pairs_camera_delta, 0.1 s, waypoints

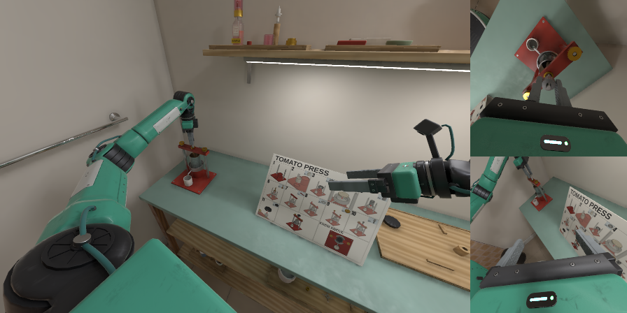R 269 57 385, -59 14 79, 78 -13 61, 110. L -227 -83 820, 0 81 58, -15 -58 80, 27. Base. Camera 656, 0 -81 -58

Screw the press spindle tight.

R: position x=+0 y=+0 z=+0 rotation rx=+0.1 ry=+0.0 rz=+0.0 | L: position x=-1 y=+0 z=+1 rotation rx=-0.1 ry=+28.5 rz=+20.5 grip=-12 | base forward=+0 left=+0 turn_left=+0.0
